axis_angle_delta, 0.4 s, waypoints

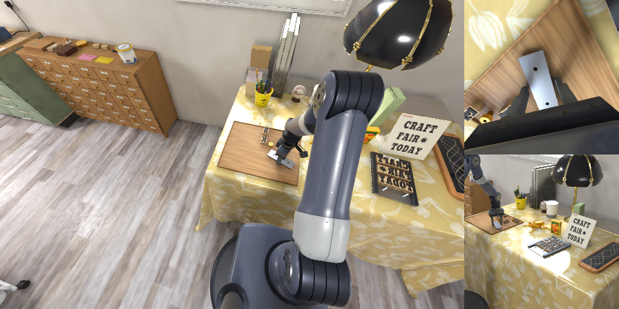R 524 60 24, 1 0 -100, -92 39 -1, 56. Base. Camera 10 172 751, 54 15 -83, 26 -96 0

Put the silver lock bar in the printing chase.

position: 0.0 0.0 0.0; gripper: 3.2
base: 0.0 0.0 0.0
